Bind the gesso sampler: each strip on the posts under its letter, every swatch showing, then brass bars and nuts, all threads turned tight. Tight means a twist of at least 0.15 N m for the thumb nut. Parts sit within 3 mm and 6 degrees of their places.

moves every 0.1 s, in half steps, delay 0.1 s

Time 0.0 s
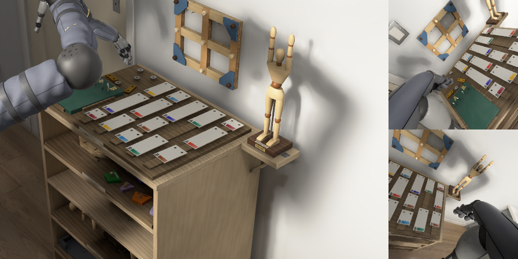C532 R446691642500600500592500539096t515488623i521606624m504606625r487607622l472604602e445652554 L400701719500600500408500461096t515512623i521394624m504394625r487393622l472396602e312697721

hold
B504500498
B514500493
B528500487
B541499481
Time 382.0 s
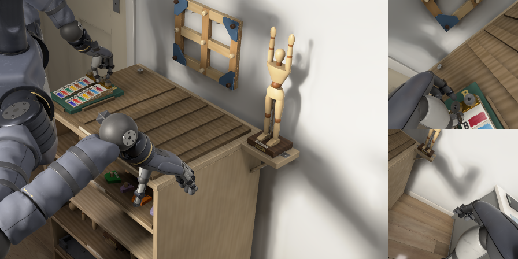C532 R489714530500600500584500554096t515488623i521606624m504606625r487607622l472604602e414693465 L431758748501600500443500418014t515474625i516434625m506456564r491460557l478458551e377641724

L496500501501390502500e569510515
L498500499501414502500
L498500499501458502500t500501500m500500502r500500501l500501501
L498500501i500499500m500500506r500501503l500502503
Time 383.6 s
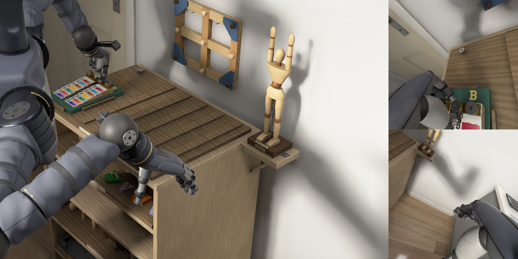C532 R489714529500600500584500554096t515488623i521606624m504606625r487607622l472604602e414693465 L431758748500600500456500410008t515470624i515438625m507456570r490460562l479461556e380641725

L502498501499610498500t501486496i502511496m500500497r500500497l500500498
L502498499499610498500t501483495i502513495m500500497r500499497l500500498
L500500500502610499500t501481494i502514495m500500497l500499498
L500500500502610499500t502479493i503516494m500500497r500499498l500499498
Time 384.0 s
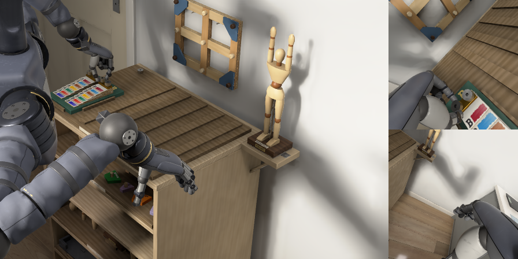C532 R489714530500600500584500554096t515488623i521606624m504606625r487607622l472604602e414693465 L431758748500600500404500472007t515470624i516439625m507456567r490460559l479460553e360649724

L500500500500586500500t501480493m500500497r500499498e454572514
L502500501500542500500t501481494l500499499
Lm500499498r500499499l500499499
L502498499
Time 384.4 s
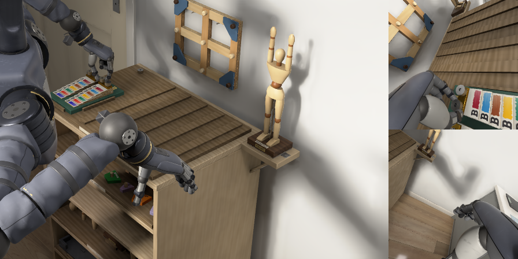C532 R489714530500600500584500554096t515488623i521606624m504606625r487607622l472604602e414693465 L431759748500600501401500511007t516469624i516438625m507456563r490459557l478459552e354658726

Lt500484495i502514495r500499499l500499499
Lt500492498i501507498
Lt500499500i500501500m500501501r500501500l500500501
L500500500500474500500t500501500i500499500r500501501l500501501
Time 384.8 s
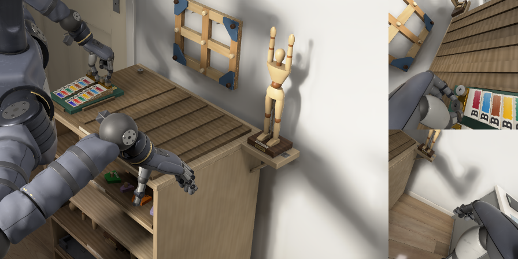C532 R489714530500600500584500554096t515488623i521606624m504606625r487607622l472604602e414693465 L431758748500600500400500508009t516471624i516438625m507456563r490458556l478458551e354658726

L501500502500432500500t500502500i500497500
L500500500500404500500t500502500
L502498499499396498500
L502500499499394498500
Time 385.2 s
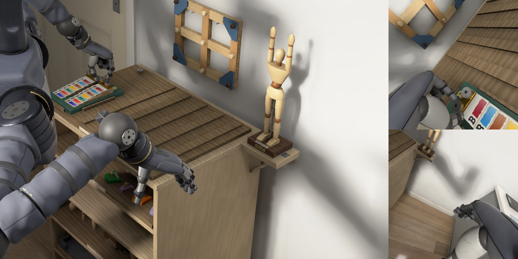C532 R489714530500600500584500554096t515488623i521606624m504606625r487607622l472604602e414693465 L431758748501600500413500450013t516473625i516435625m507456564r490459557l478459552e367645724

L500502500500392500500e607462502
L496502501501392502500t501500499
L496500501501390502500e586498508
L498500499501406502500
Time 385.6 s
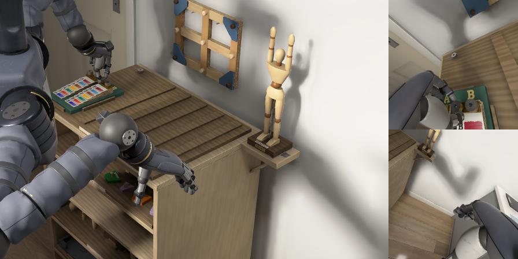C532 R489714530500600500584500554096t515488623i521606624m504606625r487607622l472604602e414693465 L431758748500600500486500401013t516473624i516435625m507456564r490459557l478459552e387640725

L498502499501450502500i500499500m500500502r500500502l501500501
L498500501500486500500t499500500m500500506r500502503l500500503
Lt499500501i500498500m500500506r500501505l501501503
Li499499500m499500506l500501502
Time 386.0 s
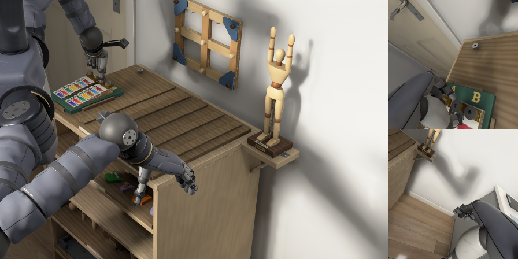C532 R489714530500600500584500554096t515488623i521606624m504606625r487607622l472604602e413693465 L430758748500600500500500400014t516474624i516433625m507457570r490460561l478460555e390641726

Lt499495500i499503500m499500506r500500506l501501505
Lt499495500i500509500
Lt500495500i500504500
L498500501500502500500t500501500i500502500
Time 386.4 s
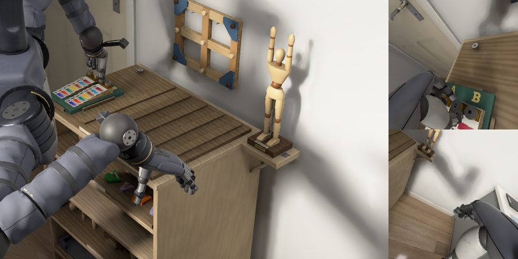C532 R489714530500600500584500554096t515488623i521606624m504606625r487607622l472604602e413693465 L430758748500600500499500400009t515471625i515437626m506457575r490460566l479461559e390641726

Lt501493498i501506498m500500499r500499499
Lt501486496i502513496m500500497r500500497l500500498
L501500502500518500500t502479493i503519493
L502500501500560500500m500500497r500500497l501500497e472488489
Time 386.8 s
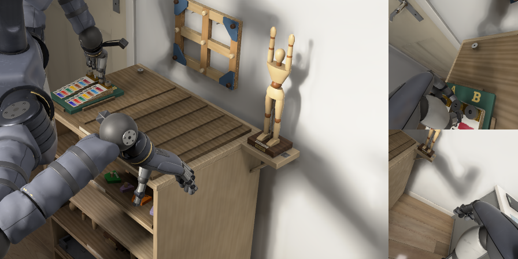C532 R489714530500600500584500554096t515488623i521606624m504606625r487607622l472604602e413693465 L430758748500600500494500400007t515470624i516439625m506456572r491460564l479461558e389641726

L502498501500596500500t502479493m500500497r500500497
L502498501499608498500m500500497r500500497l501499498
L502500501499608498500m500500497r500500497l500500498
L502500499500606500500
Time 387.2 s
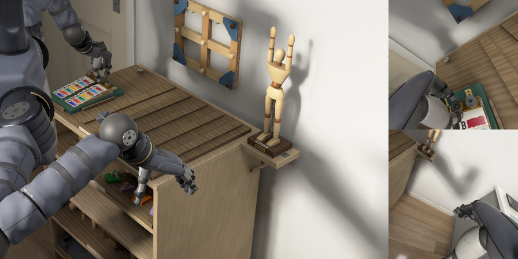C532 R489714530500600500584500554096t515488623i521606624m504606625r487607622l472604602e414693465 L431758748501600500427500432007t515470624i516439625m506456569r491460560l479460555e373642724

L502500499501602502500m500500497r499500497l500500498
L502500499500602500500
L500500500500596500500t501480493m500500497r500499498l500499498
L500500500499562498500
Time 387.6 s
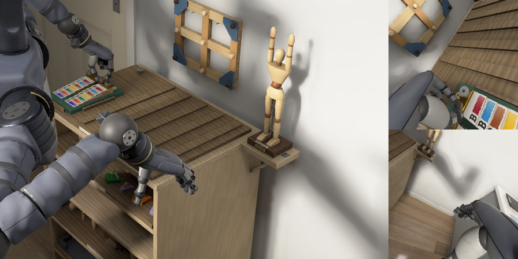C532 R489714530500600500584500554096t515488623i521606624m504606625r487607622l472604602e414693465 L431759748500600500400500507007t516469624i515439625m506456565r490460557l479459552e355657725

Li503518493m500499497l500499499
L501498498500502500500r499499499l500499499
hold
hold
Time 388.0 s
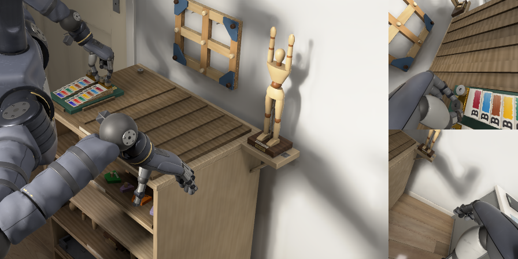C532 R489714530500600500584500554096t515488623i521606624m504606625r487607622l472604602e414693465 L431759748500600501401500511007t516469624i515439625m506455563r490459556l478458551e354659726

L500500500t500485495i503514495r500499500
L500500500500492500500t500495499i501505499
L500500500500452500500t500501500i500499500r500501500
L500500500500412500500t500502500i499498500r500501500
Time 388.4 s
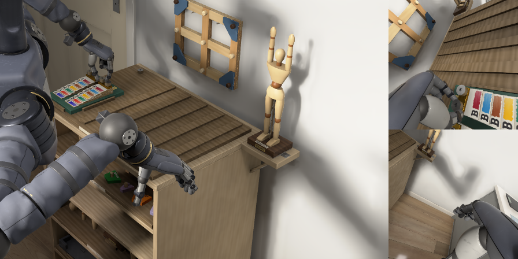C532 R489714530500600500584500554096t515488623i521606624m504606625r487607622l472604602e414693465 L431759748500600500400500495009t516470624i516438625m506455563r490459556l478458551e355655725

L500498500500396500500t500503500i499497500
L502498499500394500500
L502500501500392500500
L499502502500390500500
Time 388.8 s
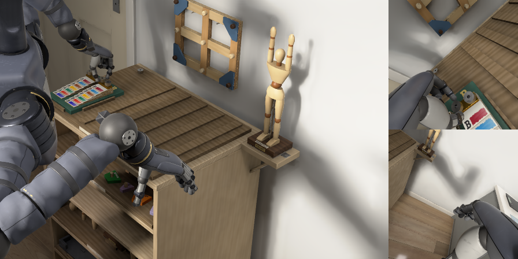C532 R489714529500600500584500554096t515488623i521606624m504606625r487607622l472604602e414693465 L431758748501600499434500425014t516474624i515435625m506455563r490459556l478458551e376640724

L496502501500390500500i500499500m500500502r500500502l500501501
L496502499501396502500e569510513
L496502499501432502500r500500501
L499500498501474502500i500499500m500502504r500500503l501502502
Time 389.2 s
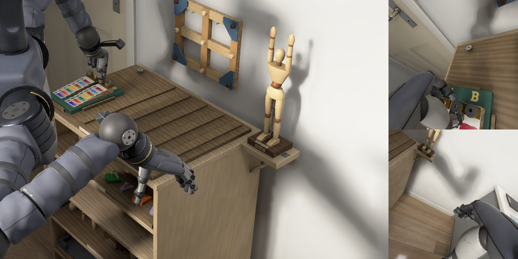C532 R489714530500600500584500554096t515488623i521606624m504606625r487607622l472604602e413693465 L430759748500600500498500400015t516474624i515433625m506455564r490459558l478459552e390641726

L500500500m500501503r500501504l501501505
Lm500502505
Lt499500500m500502504r500501503l500500503
Lm500501504r500500502l500500502
